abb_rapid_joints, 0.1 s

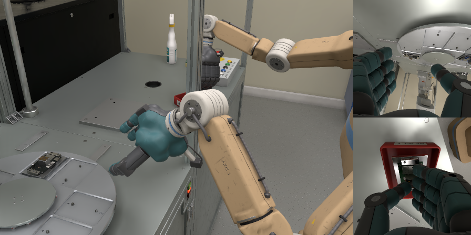R joints 56 40 50 46 -107 -152, 666 -417 85, 5 23 -97, -84 53 8, 1, tips 0 -15 180, 43 11 183, 14 11 183, -14 11 183, -43 11 183. L joints 29 40 118 40 -87 -59, 638 288 193, 73 -16 -66, 4 98 -20, 83, tips 0 57 181, 43 -52 183, 14 -52 183, -14 -52 183, -43 -52 183. Torso joints 437. Camera 295 902 665, 30 -83 -47, -94 -34 1
T_ROB_R: MoveAbsJ [56.2,39.6,50.1,45.7,-107.1,-151.6], vmax, fine, tool0;
T_ROB_R: g_MoveTo 0.8;
T_ROB_R: Set_thumb [0.0,-15.2,179.7];
T_ROB_R: Set_index [42.7,11.4,183.2];
T_ROB_R: Set_middle [14.2,11.5,183.2];
T_ROB_R: Set_ring [-14.2,11.4,183.1];
T_ROB_R: Set_little [-42.7,11.4,183.1];
T_ROB_L: MoveAbsJ [29.2,40.0,118.1,40.1,-87.4,-58.7], vmax, fine, tool0;
T_ROB_L: g_MoveTo 82.7;
T_ROB_L: Set_thumb [0.0,56.6,180.7];
T_ROB_L: Set_index [42.7,-51.9,183.1];
T_ROB_L: Set_middle [14.2,-51.9,183.1];
T_ROB_L: Set_ring [-14.2,-51.9,183.1];
T_ROB_L: Set_little [-42.7,-51.9,183.1];
Set_torso [437.5];

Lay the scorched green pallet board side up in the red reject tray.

T_ROB_R: MoveAbsJ [55.4,39.1,49.6,45.3,-105.8,-152.1], vmax, fine, tool0;
T_ROB_R: g_MoveTo 0.3;
T_ROB_R: Set_thumb [0.0,-2.6,174.0];
T_ROB_R: Set_index [42.7,6.4,181.2];
T_ROB_R: Set_middle [14.2,5.4,181.2];
T_ROB_R: Set_ring [-14.2,6.4,181.2];
T_ROB_R: Set_little [-42.7,6.4,181.2];
T_ROB_L: MoveAbsJ [29.2,40.0,118.1,40.0,-87.4,-58.7], vmax, fine, tool0;
T_ROB_L: g_MoveTo 82.5;
T_ROB_L: Set_thumb [0.0,56.0,180.6];
T_ROB_L: Set_index [42.7,-52.3,183.2];
T_ROB_L: Set_middle [14.2,-51.7,183.1];
T_ROB_L: Set_ring [-14.2,-51.7,183.1];
T_ROB_L: Set_little [-42.7,-51.7,183.1];
